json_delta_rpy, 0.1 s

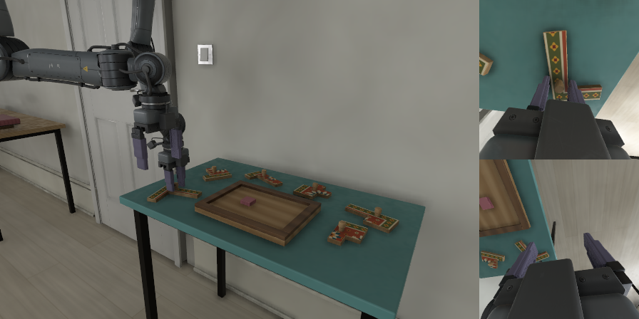R 387 -60 205, 0 0 -100, 0 -100 0, 94. L 226 126 29, 0 0 -100, 0 -100 0, 38. Base. Camera 947 -515 434, -55 77 -32, 81 58 0

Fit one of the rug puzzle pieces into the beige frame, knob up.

{"left": {"grip": 0.02}}
